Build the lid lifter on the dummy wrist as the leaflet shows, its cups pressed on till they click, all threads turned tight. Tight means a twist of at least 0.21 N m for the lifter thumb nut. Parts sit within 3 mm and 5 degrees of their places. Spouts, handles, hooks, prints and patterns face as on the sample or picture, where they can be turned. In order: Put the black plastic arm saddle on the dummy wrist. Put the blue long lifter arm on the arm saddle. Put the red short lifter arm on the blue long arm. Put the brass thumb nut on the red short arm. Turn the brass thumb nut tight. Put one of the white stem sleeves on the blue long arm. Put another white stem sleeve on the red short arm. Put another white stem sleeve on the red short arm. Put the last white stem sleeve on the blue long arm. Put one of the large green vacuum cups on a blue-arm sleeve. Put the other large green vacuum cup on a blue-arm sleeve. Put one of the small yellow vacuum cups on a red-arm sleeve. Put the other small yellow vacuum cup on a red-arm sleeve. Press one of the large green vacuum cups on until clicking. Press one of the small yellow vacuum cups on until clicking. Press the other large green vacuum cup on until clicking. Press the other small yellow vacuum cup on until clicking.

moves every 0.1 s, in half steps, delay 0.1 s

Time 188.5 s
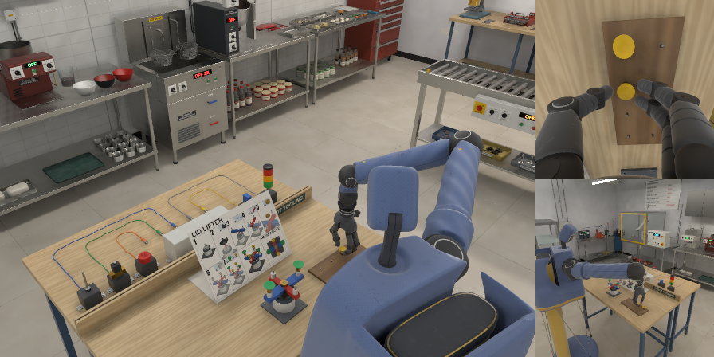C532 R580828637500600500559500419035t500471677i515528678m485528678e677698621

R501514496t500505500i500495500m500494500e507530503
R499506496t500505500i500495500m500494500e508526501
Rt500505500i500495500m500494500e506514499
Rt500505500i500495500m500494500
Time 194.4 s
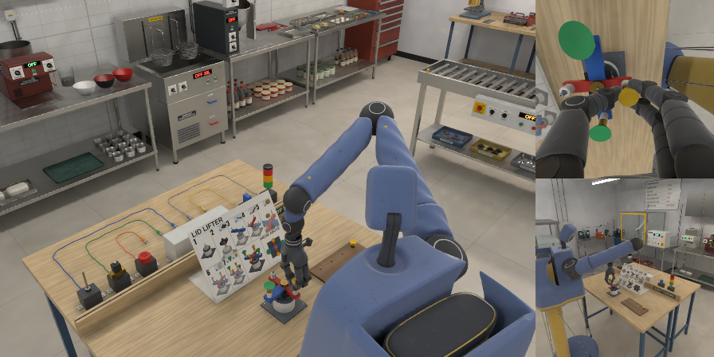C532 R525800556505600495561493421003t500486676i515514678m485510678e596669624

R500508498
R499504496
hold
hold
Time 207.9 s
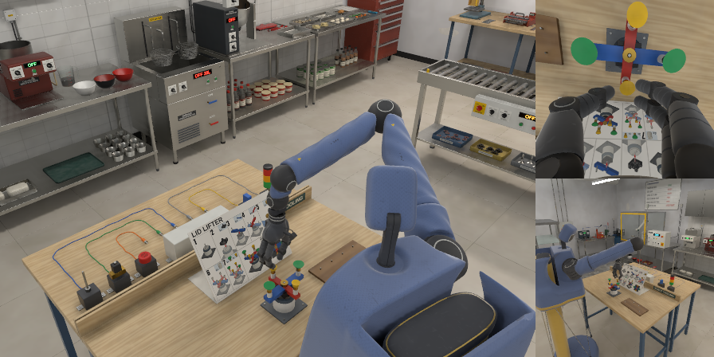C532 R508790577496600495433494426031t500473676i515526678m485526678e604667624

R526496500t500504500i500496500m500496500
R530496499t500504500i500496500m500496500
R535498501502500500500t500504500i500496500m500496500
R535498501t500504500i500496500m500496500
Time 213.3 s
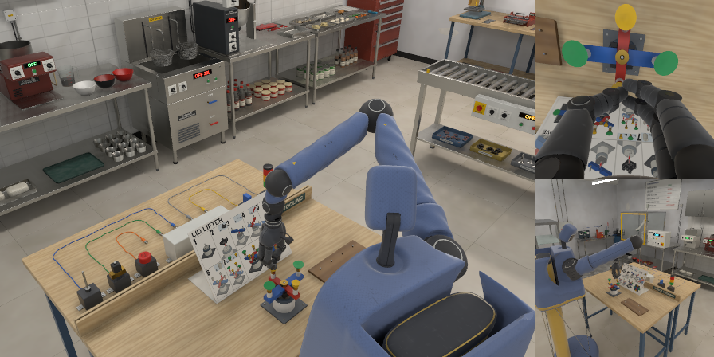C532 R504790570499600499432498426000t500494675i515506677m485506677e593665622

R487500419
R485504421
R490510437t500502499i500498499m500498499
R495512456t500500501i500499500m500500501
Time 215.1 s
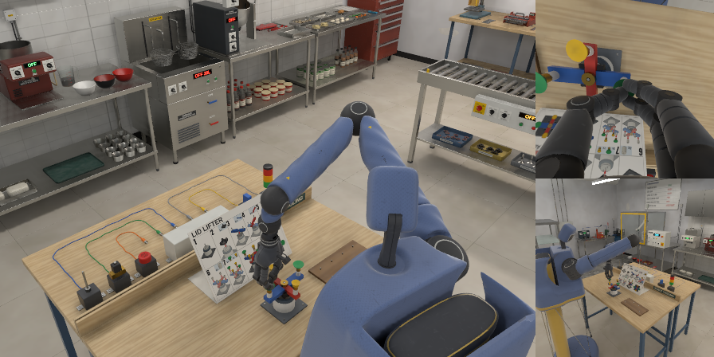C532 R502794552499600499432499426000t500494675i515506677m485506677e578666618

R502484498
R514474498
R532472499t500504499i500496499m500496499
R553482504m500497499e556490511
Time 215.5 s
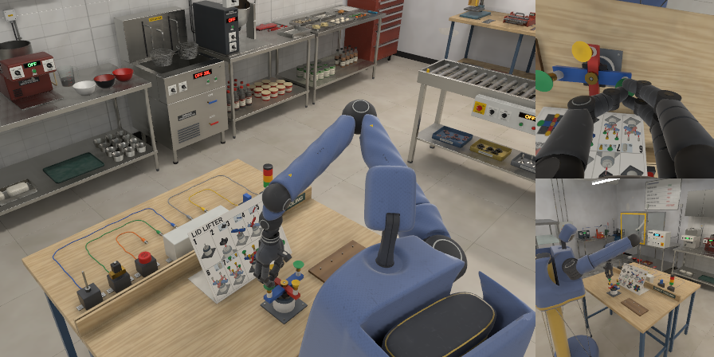C532 R505790552499600499432498426000t500494676i515506678m485506677e582664618

R568494507t500503499i500497499e567496516
R575500510t500501499i500498499m500499499e574504519
R574506508i500499499e570508519
R558510505i500498499m500498499
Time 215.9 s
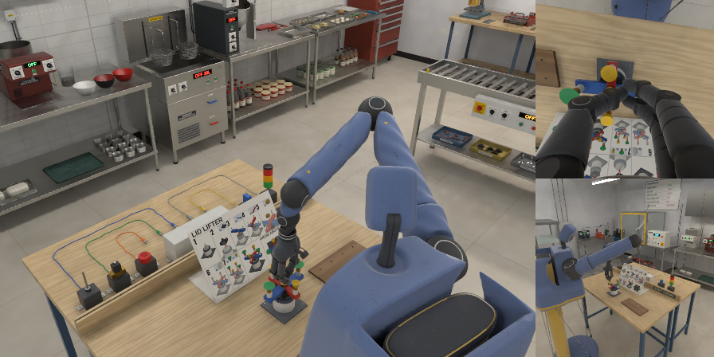C532 R520790554498600499432498426000t500494676i515506678m485506677e596663621

R539512504t500501500i500499500m500499500
R518514501
R506516497
R499518496t500501500m500499500
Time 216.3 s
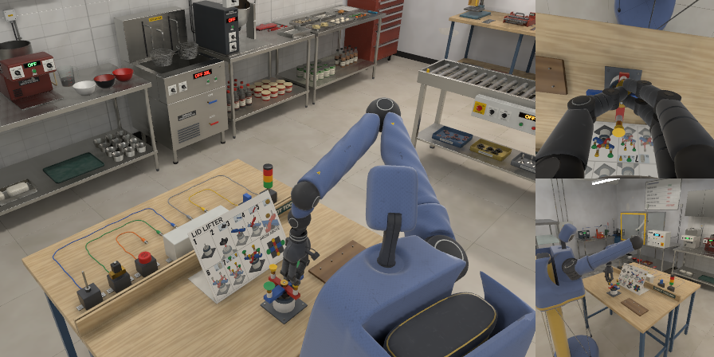C532 R526793555499600499432498426000t500493676i515506678m485507678e600666623

R498516498t500499500i500499500
R498520498t500501499i500498499m500498499
R500526498t500503499i500497499m500497499
R500528498t500507498i500495498m500495498
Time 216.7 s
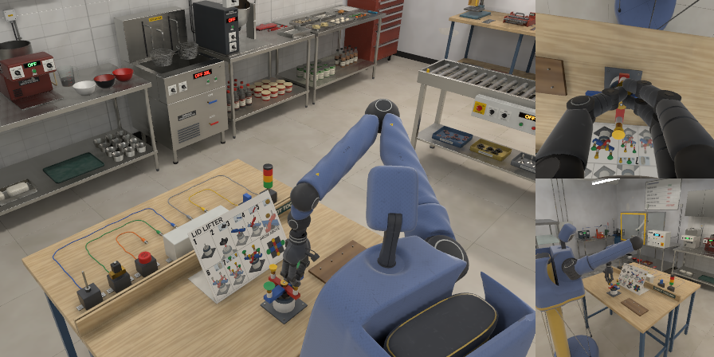C532 R525794555499600499432498426000t500493675i515506677m485506677e600667624

R500530498t500507498
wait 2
R497520496
R499508496t500496501i500505501m500505501
R499492496t500478502i500522502m500522502e512494498
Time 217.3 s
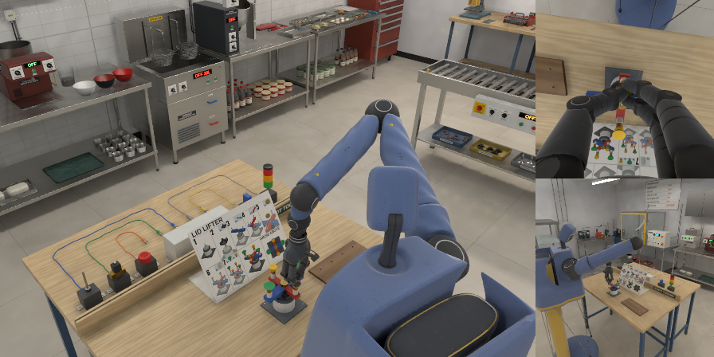C532 R526794555499600499432499426000t500494675i515506677m485506677e599667623

R497470496t500467502i500527501m500527501e521478495
R498438498502500502500t500468501i500531500m500530500e532460487
R496418501503500504500e542450481
R491418506503500504500i500511500m500511500e542450481
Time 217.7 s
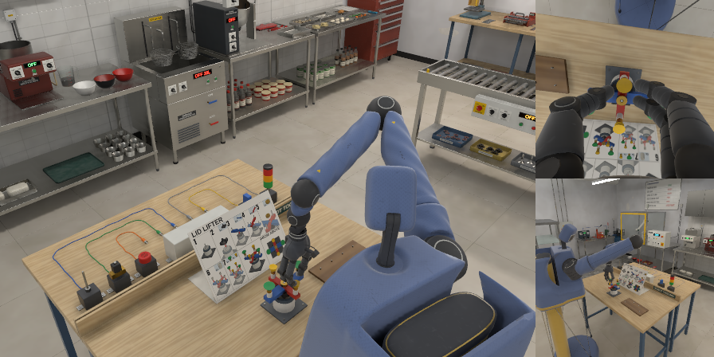C532 R525786556498600500432499426048t500462677i515533678m485533678e604659620

R483424511503500504500e538458482
R478436516505500505500e532468485
R477442518505500507500e530472485
R477450518507500507500
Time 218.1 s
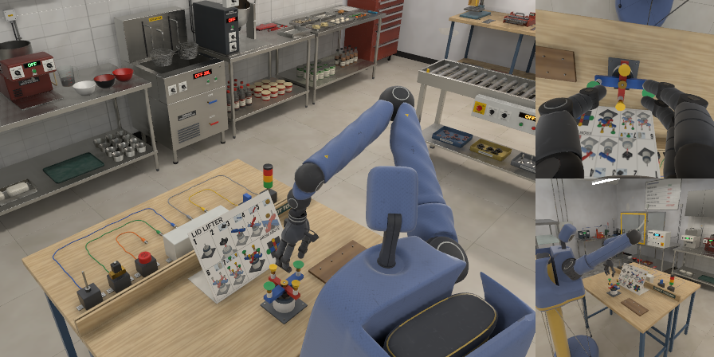C532 R521769560494600503433498426060t500458677i515540678m485540678e611650616

R477456518507500505500
R480466515505500505500
R482474513505500505500
R487482510505500505500
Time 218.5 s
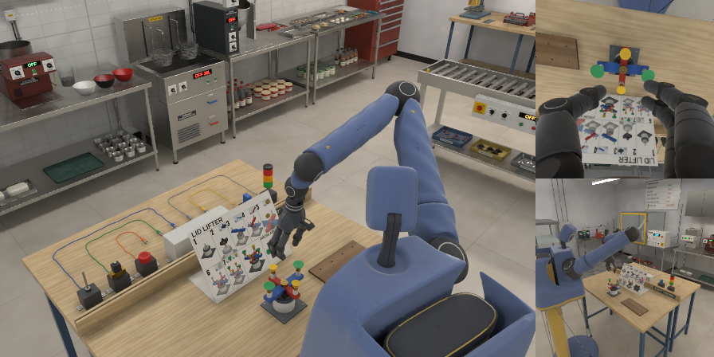C532 R517762563490599506433498426060t500458677i515540678m485540678e613646614

R491488506
hold
hold
R497498496
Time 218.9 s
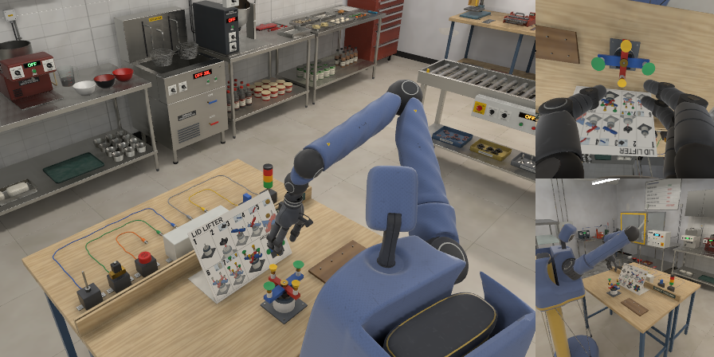C532 R516760565488599508433498426060t500458677i515540678m485540678e613646614

hold
R499498496
hold
hold
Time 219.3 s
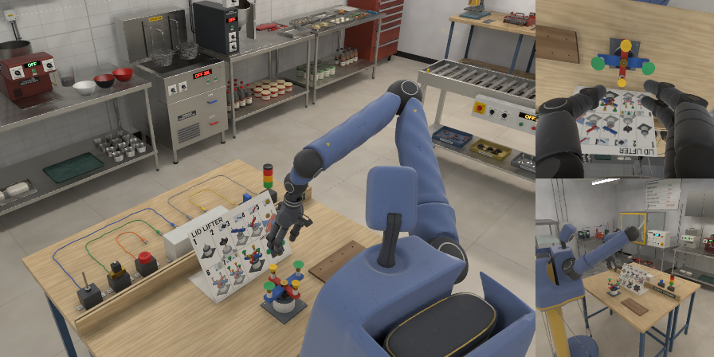C532 R515760565488599508433498426060t500458677i515540678m485540678e613646614

hold
hold
hold
hold
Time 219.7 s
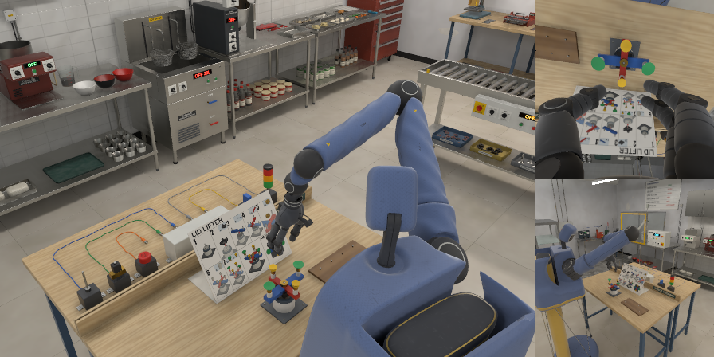C532 R516760565488599508433498426060t500458677i515540678m485540678e613646614

done
